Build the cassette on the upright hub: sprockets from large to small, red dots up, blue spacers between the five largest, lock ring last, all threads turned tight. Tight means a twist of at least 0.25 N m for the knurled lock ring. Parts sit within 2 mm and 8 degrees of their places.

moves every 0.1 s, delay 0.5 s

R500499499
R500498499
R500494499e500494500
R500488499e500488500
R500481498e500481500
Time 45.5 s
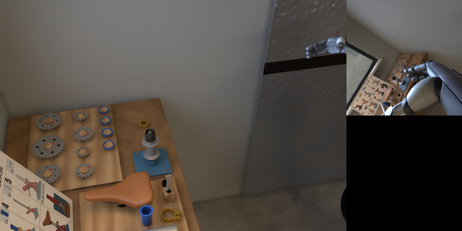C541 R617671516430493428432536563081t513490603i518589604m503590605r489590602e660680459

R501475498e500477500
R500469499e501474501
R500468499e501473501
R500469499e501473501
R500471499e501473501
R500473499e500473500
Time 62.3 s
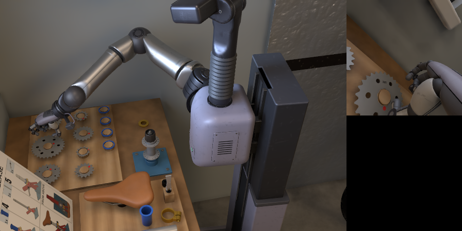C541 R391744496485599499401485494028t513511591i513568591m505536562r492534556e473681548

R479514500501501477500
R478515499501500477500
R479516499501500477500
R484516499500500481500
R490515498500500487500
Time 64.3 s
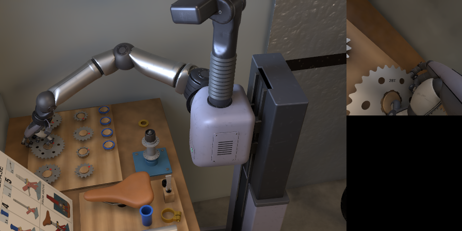C541 R384757497516599502401516495030t513510591i513569591m505537562r492534556e462685533

R500497499500499509500
hold
hold
hold
hold
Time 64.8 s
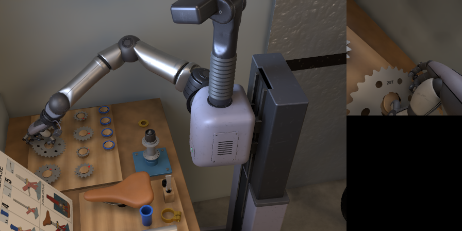C541 R384755496497600501400498495030t513510591i513569591m505537562r492534556e465683538

R501492499
R501485499
R503479499499500501500
R507478499499500502500
R515478500499500505500
R521479500500500507500
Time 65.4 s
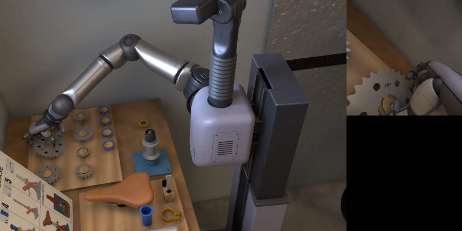C541 R384755496492600500400492494030t513510591i513569591m505537562r492534556e466683539

R518484499
hold
R504497498500500501500
hold
hold
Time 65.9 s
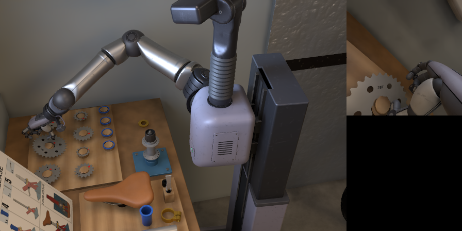C541 R386747496489599499401489495030t513510591i513569591m505537562r492534556e470679544

hold
R495507500499500503500t500502500i500498500
R489515500498500506500t500505499i500495499m500500498r500500498
R484521501498500508500t500501500i500499500m500500501r499500500
R484522501498500508500i500501500m500500501
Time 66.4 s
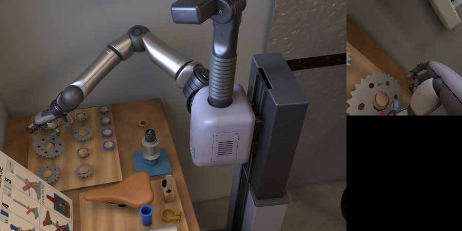C541 R390744496485599499401485495030t513510591i513569591m505537562r492534556e472678546

R489516500m500500501r500500501
R495508499499500503500
hold
hold
hold
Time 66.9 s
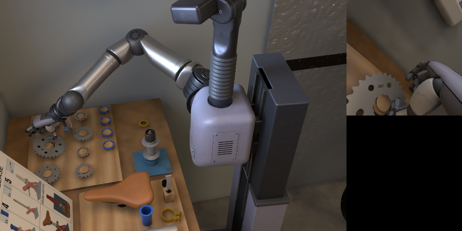C541 R385750497478597497403477495027t513512590i513566591m505536562r491534555e470682545

R500502499
R499504499
R498505499
R498506499
R499505499
R499505499
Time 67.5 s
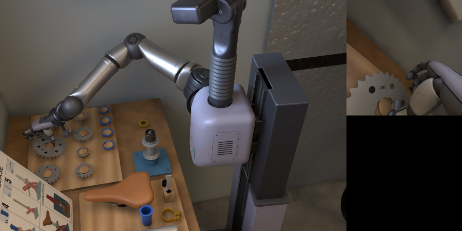C541 R383752496475597496403475495028t513511591i513568591m505537562r492534556e469684544

hold
hold
hold
Rt501503500i501496500
Rt501505500i500495500
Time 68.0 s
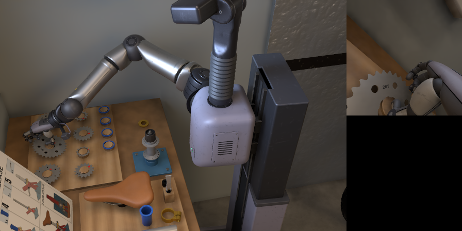C541 R382755496475597496403475495028t513511591i513568591m505537562r492534556e468686544

hold
Rt501504500i501495500
hold
Rt500501499i501496499
Rt500508498i501490496m500500498r500500498
Rt501515496i502484493m500500497
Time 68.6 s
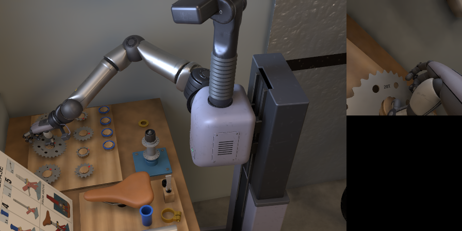C541 R382755496475597496403475495025t513513591i514565591m505537562r492534556e468686543

Rt501517496i502483493r500500497
R501497500t501518494i503482492m500500497
R501493500m500500497r500500498
R501490500r500500498
R500486499m500500497r500500498
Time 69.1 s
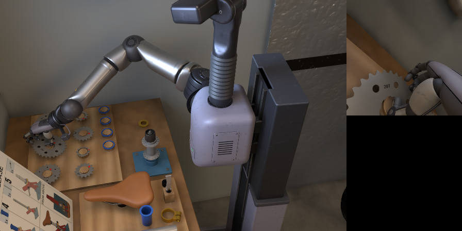C541 R382755496475597496403475495022t513515590i514563591m505537562r492534555e468686543

R501479499e504492503
R502471499t501517494i503483493m500500498r500500498e506490505
R505461500t501516494i503484494m500500498r500500498
R510454501m500500498
R517445502r500501498
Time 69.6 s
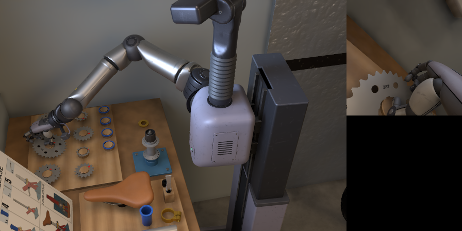C541 R382754496475597496403475495022t513515591i514563591m505537557r492534552e468685544

R522440503t501515494i502485494m500501499
R524441504
R522449503m500501499r500501499
R515466502
Rr500501499
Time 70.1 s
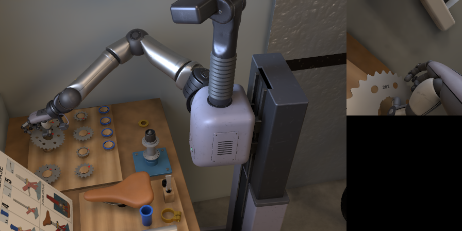C541 R383742497475597496403475496022t514515592i514562592m505537554r492534549e471680546

R503494499t500515495i502486495
hold
hold
B499500500
B492500500
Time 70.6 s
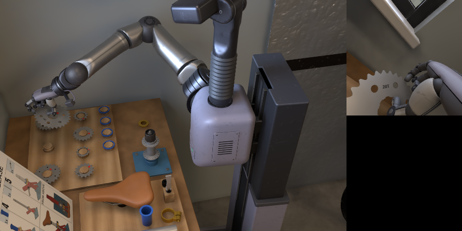C541 R392720499475597496403474496023t514515592i514562591m505538553r492535547e481672552

B479499500
B464498500
B452497499
B444497499
B440497500
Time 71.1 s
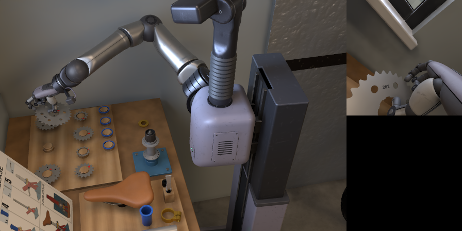C541 R392719499475597496403475495023t514515592i514562592m505538553r492536547e481672552

B441497500
B446498499
B454498499
B466498500
B481499500
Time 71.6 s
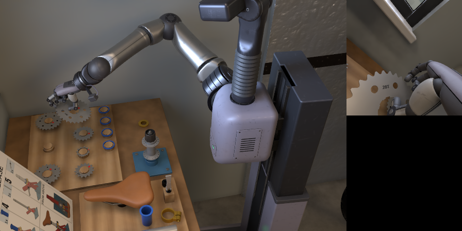C541 R415718503475597496403475496023t514515592i514562592m505538553r492536547e507672557

hold
hold
hold
hold
hold
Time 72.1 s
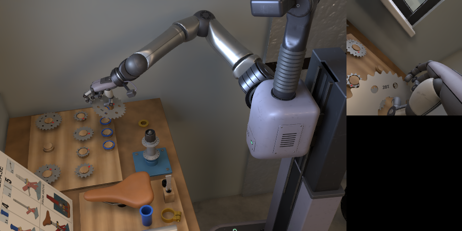C541 R439718507474597496403474496023t513515592i514562592m505538553r492536547e527672561

hold
R500499499
hold
hold
hold
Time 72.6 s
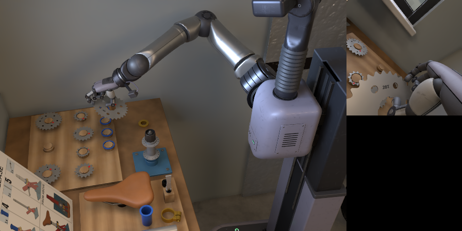C541 R439719507475597496403475496023t513515592i514562592m505538553r492536547e528672561

R514498492499507499500
R527498484499514498500
R538497478498520497500
R541497476498522496500
R542497476498523496500
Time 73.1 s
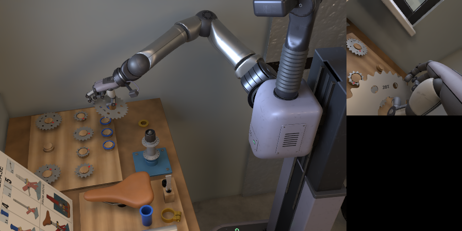C541 R439719507475597496403475496023t513515592i514562592m505538553r492536547e528672561

R541497476498523496500
R541497476498522496500
R541498476498522496500e489484476
R540499477498521496500e488486475
R537502479498520497500
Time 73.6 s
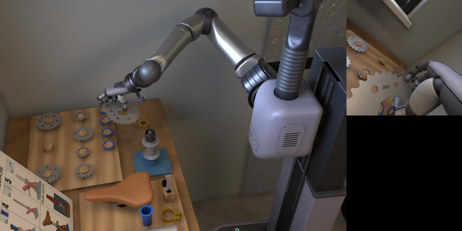C541 R451718501478598499404479518023t513515592i514562592m505538553r492536547e528668559

R529506484498515497500
R519509489499510498500
R511513493500506498500
R505513496500503499500
R502510498
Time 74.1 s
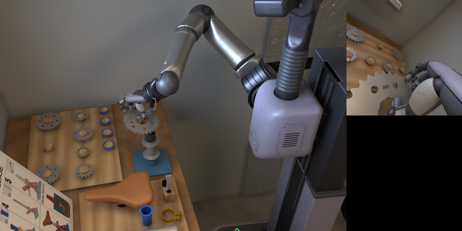C541 R469718491483599502414485548023t513515592i514562592m505538553r492536547e524661549

hold
R501501499
hold
hold
R500501499499501500500
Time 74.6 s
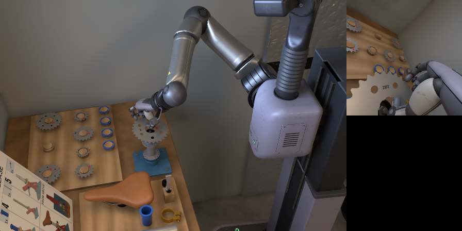C541 R475723488486599503420487559023t513515592i514562592m505538553r492536547e520659542

R500502499499501501500
R500504499
R500503499
hold
R500501499t500511496i502489497
Rt500504499i501496499
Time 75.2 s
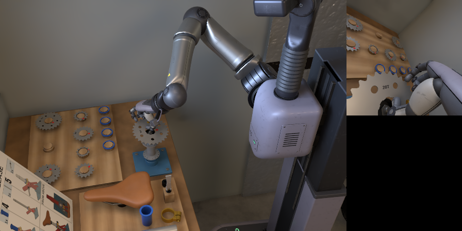C541 R475724488486599502421488560023t513515592i514562592m505538553r492536547e520660542

Rt500499500i500501500
Rt500497500i499502500
Rt499496500i499504500
Rt499495500i499504500
hold
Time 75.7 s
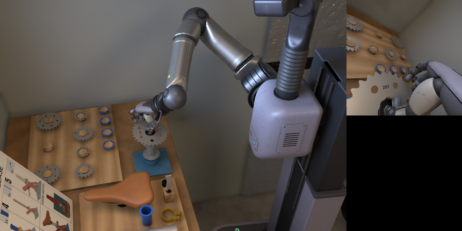C541 R475725488485599502421487560023t513515592i514562592m505538553r492536547e519660542

Rt499496501
Ri500501500
Rt499496501
R501499499t499496500
R502493499t499496500
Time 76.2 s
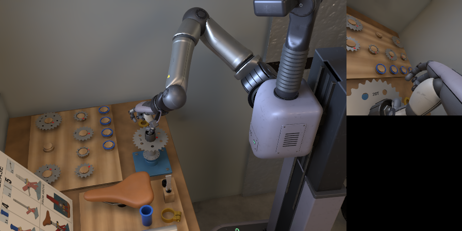C541 R475725488485599501421487560027t513512591i513566592m505538553r492536547e519660542

R502485498
R502477498t501499500m500500501r500499501e506495503
R501475499t501502500m500499505r500499504
R501481499t501503500m500498506r500499505
Rt501503499m500499506r500500506
Rm500500505r500499505
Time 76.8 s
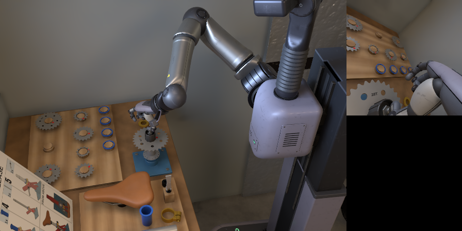C541 R475724488486599501421488560031t512508591i513567592m505538553r492536547e520660542

R500499499
Rm500500503r500499502
hold
hold
hold
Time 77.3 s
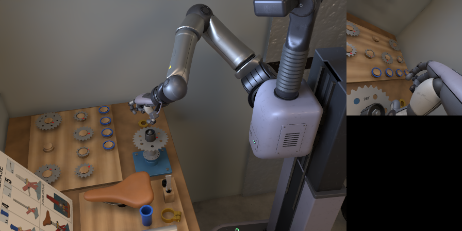C541 R475717488485599502421487560028t513511591i513567592m505536559r492535552e522658543

Rt500499503i500503504m500500503
Rt501494510i501510511m499504519
Rt501487512i503517512m499523536
Rt497481509i505517508m500544538
Rt499484504i505511502m501545524
Rt501491501i505504500m501534508
Rt501497500i503502500m501518501
Rt500498500
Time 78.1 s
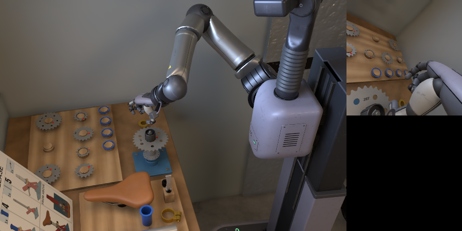C541 R475717488485599502421487560035t514508597i513574599m505537573r492534555e522658543

hold
hold
R487501503502498502500t500509501i500496501m500496499
R473502508505496503500t500512501i500488501m500488499
R457504514507494505500t500513501i500487501m500489500
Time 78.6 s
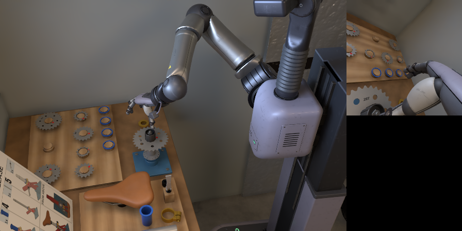C541 R475717488485599502421487560081t514491603i520589604m505588605r492534555e522658543

R447506517508493506500t500512500i500488500m500487500e492511500
R442511519509492506500t500506500i500491500m500489500
R443518519508491506500t500506500i500495500m500495500
R452528516506492503500t500502500i500501500
R464536512503494500500t500508500i500498500m500499500
R478540507500497498500t500502500m500498500
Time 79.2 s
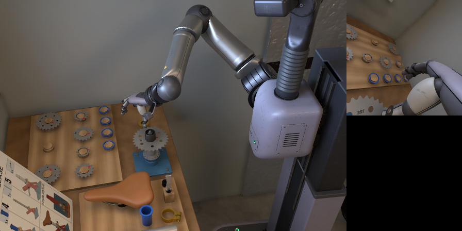C541 R468717490482598505419483556067t513500604i520579606m505580605r492534555e521658543

R489540504498498496500t500506500i500496500m500497500e488521498
R496541501496499493500t500498500i500499500e490520499
R499543501494500489500m500499500e490522499
R499539500493500486500e492519499
R499532500492500485500e493517499
